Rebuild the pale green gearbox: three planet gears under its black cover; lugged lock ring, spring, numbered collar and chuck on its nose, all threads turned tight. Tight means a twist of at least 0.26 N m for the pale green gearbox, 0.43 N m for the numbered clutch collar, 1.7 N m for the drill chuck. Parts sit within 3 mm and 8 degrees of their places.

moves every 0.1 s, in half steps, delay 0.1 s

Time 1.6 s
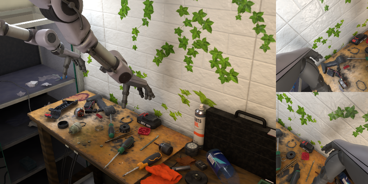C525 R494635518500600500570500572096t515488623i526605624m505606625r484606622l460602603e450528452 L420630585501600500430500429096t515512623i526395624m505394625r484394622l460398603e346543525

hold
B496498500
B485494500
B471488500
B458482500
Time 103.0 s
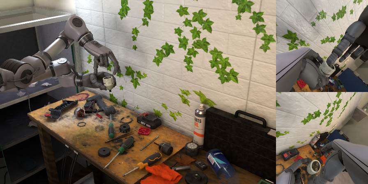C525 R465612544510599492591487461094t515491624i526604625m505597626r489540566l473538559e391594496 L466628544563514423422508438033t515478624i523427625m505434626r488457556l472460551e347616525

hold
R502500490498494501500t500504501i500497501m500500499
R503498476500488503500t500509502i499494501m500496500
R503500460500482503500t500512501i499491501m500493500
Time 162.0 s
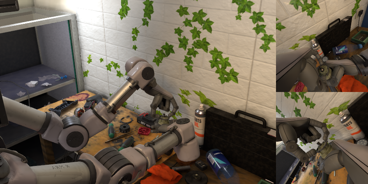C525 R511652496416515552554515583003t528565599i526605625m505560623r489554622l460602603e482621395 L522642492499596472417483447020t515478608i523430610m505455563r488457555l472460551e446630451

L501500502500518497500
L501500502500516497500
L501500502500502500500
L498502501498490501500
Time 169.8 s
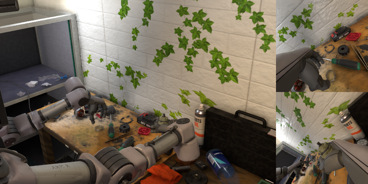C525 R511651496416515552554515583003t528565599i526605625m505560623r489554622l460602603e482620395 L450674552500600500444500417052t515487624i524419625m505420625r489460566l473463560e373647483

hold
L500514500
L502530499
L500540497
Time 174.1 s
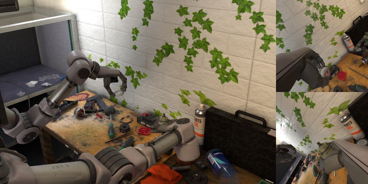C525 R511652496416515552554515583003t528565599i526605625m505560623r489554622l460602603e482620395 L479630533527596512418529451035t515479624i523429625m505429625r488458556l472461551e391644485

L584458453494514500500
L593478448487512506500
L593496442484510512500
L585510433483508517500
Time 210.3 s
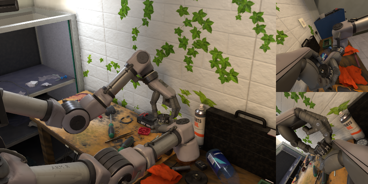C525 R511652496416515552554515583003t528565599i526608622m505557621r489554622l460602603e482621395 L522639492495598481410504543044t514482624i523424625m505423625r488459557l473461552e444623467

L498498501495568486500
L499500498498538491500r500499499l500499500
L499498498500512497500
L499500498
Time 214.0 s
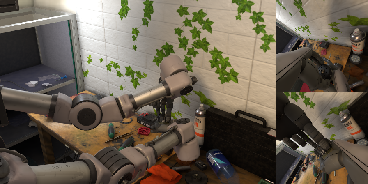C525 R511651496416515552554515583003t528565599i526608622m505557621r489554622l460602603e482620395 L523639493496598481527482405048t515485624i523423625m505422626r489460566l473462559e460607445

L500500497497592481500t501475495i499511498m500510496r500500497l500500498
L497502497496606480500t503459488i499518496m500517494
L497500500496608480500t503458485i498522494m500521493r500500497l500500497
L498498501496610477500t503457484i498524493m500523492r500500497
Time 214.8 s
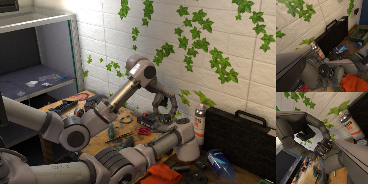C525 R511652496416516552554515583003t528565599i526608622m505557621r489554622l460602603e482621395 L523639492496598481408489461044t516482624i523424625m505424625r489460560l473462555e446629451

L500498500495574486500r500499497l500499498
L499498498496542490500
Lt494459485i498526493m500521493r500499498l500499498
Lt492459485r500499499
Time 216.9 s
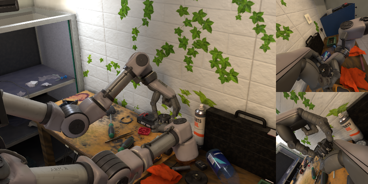C525 R512652497418517555557514581002t528565600i526608622m505554620r489554622l460602603e480623395 L523639492497598481402500518043t517481624i523422626m505424625r488457556l472460551e444626464

Rm500495498
Rm500492496 L500500500500504500500t491459484i499525493m501524492
Rm500491494
Rm500490494
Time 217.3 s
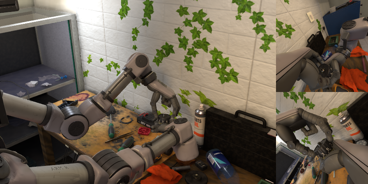C525 R511652497418517554556515581001t528565600i526608622m505553620r489554622l460602603e481622395 L523639492497598481401499513043t515481624i523423626m505423626r488457556l472460551e444627463

L500498503t497469491i499519496m501518494
Rm500492496 Lt497489498i500506499m500506499
Lt499500500i500499500m500499500
Lt498500500
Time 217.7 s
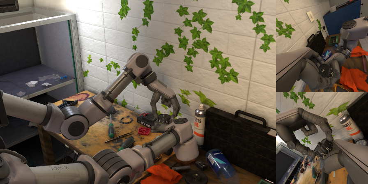C525 R511652496417516554556515581000t528564600i526608622m505550617r489554622l460602603e481622395 L523639492496598481401499513045t517482624i523422626m505423626r488457556l472460551e444626463

Lt497500500m500499500
Lt499500500i500501500m500499500
Lt499502500i500498500m500497500
Lt499507500i501494500m500494500r500501503l500501502
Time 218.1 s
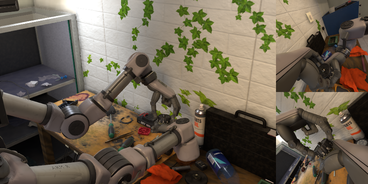C525 R511652496416516552554515583000t528564601i526608622m505549616r489554622l460602603e482621395 L523639493496598481401499515049t516484624i523420626m505421626r488457556l472460551e444626463

Lt499508499i501492499m500494499r500502506l501502505
Lt500505500i500496500m500497500r500503507l501502505
Lt500501500i500500499m500501500r500502506l500501505
Lt500499500i500503500m500501500r500501504l500500504
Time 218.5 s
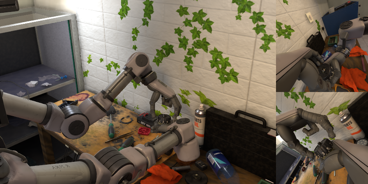C525 R511652496416515552554515583000t528564600i526608622m505549616r489554622l460602603e482620395 L522639493496598481401499516062t515491624i524413625m505415625r489459562l473462555e444626464

Li500503500
Lt500499500l500500502
Lr500500501
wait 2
L499500498
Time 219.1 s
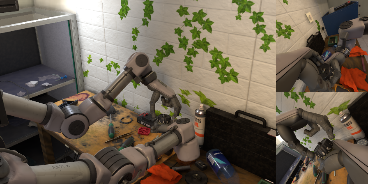C525 R511651496416515552554515583000t528564600i526608622m505549616r489554622l460602603e482620395 L522639493496598481401499516059t515490624i524417625m505416625r489460566l473462560e444626464

hold
hold
hold
L501484504t500498500i500502500m500502500
R502498499 L502466506t500496500
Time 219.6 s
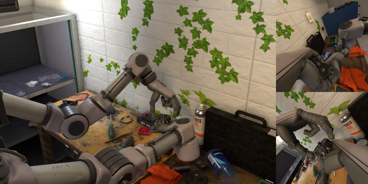C525 R511651496416515552554515583000t528564601i526608622m505549616r489554622l460602603e482620395 L522639492496598481401499516059t515490624i524417625m505416625r489460566l473462560e444626463

R504498486 L505454512501496502500t501489499i500506500m500505499r500499498l500500498
R509500468 L505458514501490504500t500499500i500501500m500501500r500499500l500501500
R514500446 L503498513502478506500r500500501l500500501
R516500427 L503542513505468509500l500500501
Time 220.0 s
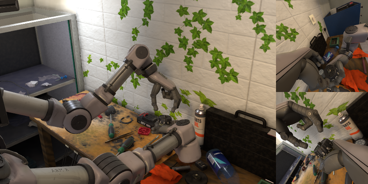C525 R512651493416515552554515583000t528564600i526608622m505549616r489554622l460602603e480625393 L523631495496598481401498512048t515483624i523421625m505420625r489459565l473463559e446621465

R519500412 L501566513506464510500
R524500402 L503566516506464510500t500501500
R525498398 L505566517506464510500
R525498401 L503566516506464510500
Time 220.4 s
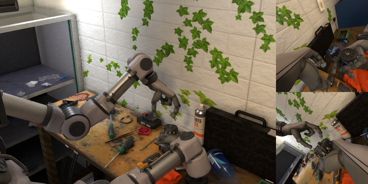C525 R516652474416516552554516583000t528564600i526608622m505549616r489554622l460602603e476638382 L523642498493598483401491487053t515487624i524419625m505419625r489460567l473463560e445626460

R521498412 L502566514506464510500
R518498426 L502566514506464510500
R515498447 L505564517508464512500
R511500464 L505566517508464512500
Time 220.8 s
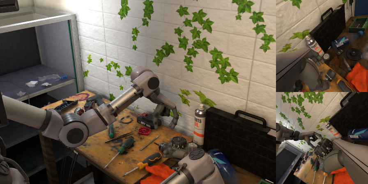C525 R520651455416516552554516583000t528564601i526608622m505549616r489554622l460602603e477646369 L524656501490598484410484460054t515487624i524419625m505419625r489460567l473463560e444629456

R505498482 L505560514508468509500
L502552511507472508500
L501538510504478505500
R501500502 L501526507503486503500
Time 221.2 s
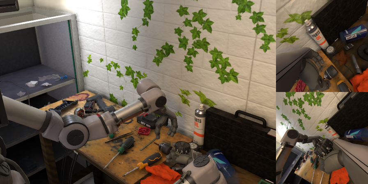C525 R522651450416515552554515583000t528564600i526608622m505549616r489554622l460602603e478647364 L524669504486598486423480439054t515487624i524419625m505419625r489460567l473463560e445629453

L501512504501492502500
hold
hold
L500500500
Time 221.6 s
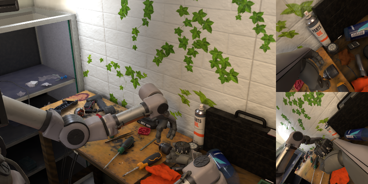C525 R522651450416515552554515583000t528564601i526608622m505549616r489554622l460602603e478647364 L524672505485598486428479433054t515487624i524419625m505419625r489460567l473463560e446629453

L502502499t500498500i500502500m500502500
L502514493503500497500t500496500r500500499
L504526489508500493500t501488499i500506500m500506499r500500497l500500498
L502538487508500493500t500499500i500501500m500501500r500500499l500499500
L501542489506500495500r500500501l500500501
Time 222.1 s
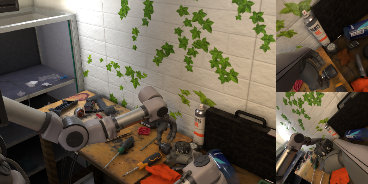C525 R522651450416515552554515583000t528564600i526608622m505549616r489554622l460602603e478647364 L525675504487598488428483433046t515482624i523422625m505422625r489460565l473463559e445631451

L500536494l500500501
L499528498
L498514501
hold
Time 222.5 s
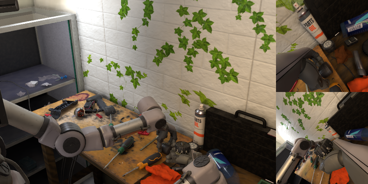C525 R522651450416515552554515583000t528564600i526608622m505549616r489554622l460602603e478647364 L525683503490599491427486433048t515484624i523422625m505421625r489460566l473462560e443634449

hold
Lt500498500i500502500m500502500
Lt500495500i500505500m500505500
Lt500495500m500505500
Lt500496500i500505500m500505500
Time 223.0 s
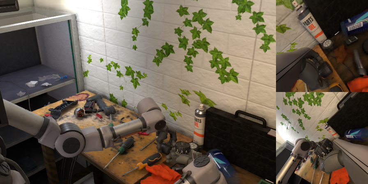C525 R522651450416515552554515583000t528564600i526608622m505549616r489554622l460602603e478647364 L525684503490599491428486433044t515482624i523424625m505424625r489460566l473462560e443634449

Lt500501500i500499500m500505500
Lt501495499i500502499m500503499
Lt502481496i499509498m500508497r500500498l500500498
Lt503468491i499515497m500513495r500500497
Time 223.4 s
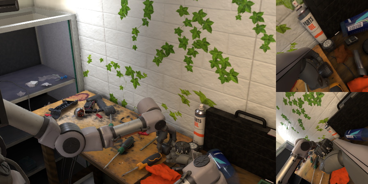C525 R522651450416515552554515583000t528564600i526608622m505549616r489554622l460602603e478647364 L525684503490599491428486433040t515482624i523426625m505428626r489460566l473462560e443634449

Lt503465488i499517496m500516494r500500497l500500497
Li499518496m500517494r500500497
Lr500500497l500500498
Lr500500497l500500498
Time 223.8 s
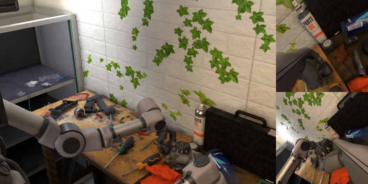C525 R522651450416515552554515583000t528564601i526608622m505549616r489554622l460602603e478647364 L525684503490599491428486433036t515478624i523427625m505428625r489460563l473462557e443634449

Lr500500497l500500498
L503496500
L503482500r500499497l500499498
L501462502500498500500
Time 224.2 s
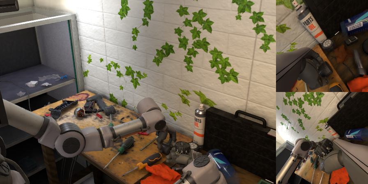C525 R522651450416515552554515583000t528564600i526608622m505549616r489554622l460602603e478647364 L525684503490599491428486433036t515478624i523427625m505428625r489460559l473462554e443634449

L495440507500494500500
L481430511502490499500r500499499l500499498
L452450515503478500500
L427486516503468500500
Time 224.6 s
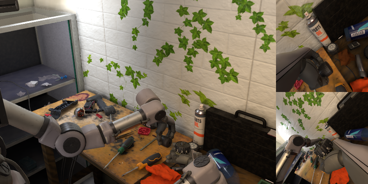C525 R522651450416515552554515583000t528564600i526608622m505549616r489554622l460602603e478647364 L523672504491599491430487429036t515478624i523427625m505428625r488459557l473461552e443634448

L412502518503462500500
L414504520504462502500
L415502521506460500500
L415502521506460500500
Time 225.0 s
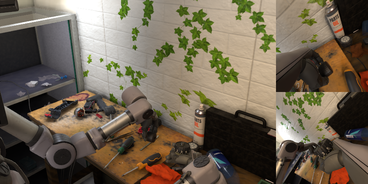C525 R522652450416515552554516583000t528564601i526608622m505549616r489554622l460602603e478647364 L506671507493599491451489414036t515478624i523427625m505428625r488458556l472461551e434643445

L414502520503462500500
L412502521503462500500
L413504523506462500500
L415504521506460500500
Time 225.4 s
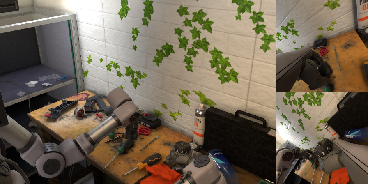C525 R522651450416515552554515583000t528564600i526608622m505549616r489554622l460602603e478647364 L487671512497600493478492403036t515478624i523427625m505428625r488458556l472461551e425650444

L414502520504460502500
L414502520504462502500
L415502521506462500500
L415502521504460499500
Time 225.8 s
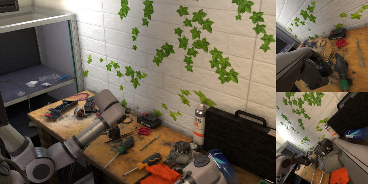C525 R522651450416515552554515583000t528564600i526608622m505549616r489554622l460602603e478647364 L469672516498600496506496400036t515478624i523427625m505428625r488458556l472461551e414655445

L416502520503462500500
L419506520504464502500
L437518516504470502500
L458532510503480500500
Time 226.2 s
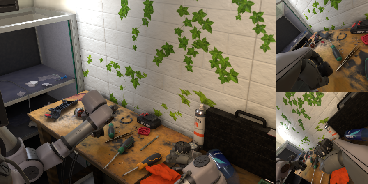C525 R522651450416515552554515583000t528564601i526608622m505549616r489554622l460602603e478647364 L451673520500600499534499406036t515478624i523427625m505428625r488458556l472461551e403659449

L480536504
L494534502
L501520502
hold
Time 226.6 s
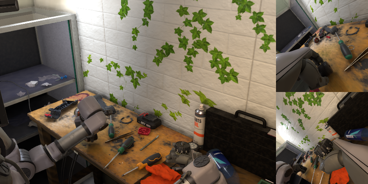C525 R522652450416515552554515583000t528564600i526608622m505549616r489554622l460602603e478647364 L445680521500600500543500410036t515478624i523427625m505428625r488458556l472461551e397660450

hold
hold
hold
L500506500
L500512500
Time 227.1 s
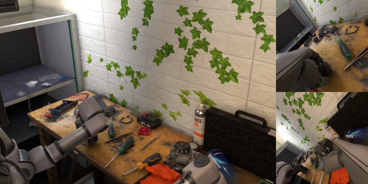C525 R522651450416515552554515583000t528564600i526608622m505549616r489554622l460602603e478647364 L445681521500600500542500409036t515478624i523427625m505428625r488458556l472461551e397660449

L500512500
L503508500500498500500
L503506500
L501504502
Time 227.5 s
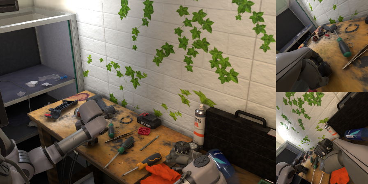C525 R522652450416515552554515583000t528564600i526608622m505549616r489554622l460602603e478647364 L445683521500600500543500410036t515478624i523427625m505428625r488458556l472461551e396660449

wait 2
L500500500
hold
L500502500t503474493i499514497m500513496r500499500l500499500
Lt501491498i500505499m500505499
Lt500501500i500499500m500499500r500501500l500501500
Lr500501500l500501500
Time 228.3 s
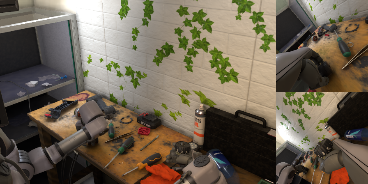C525 R522651450416515552554515583000t528564601i526608622m505549616r489554622l460602603e478647364 L445684521500600500543500410037t515479624i523427625m505428625r488457556l472460551e396660449

Li500499500m500499500
Lt500500499i500499500m500499500
Lt500502500i500497500m500497500
Lt500507500i501493500m500493500r500501503l500501502
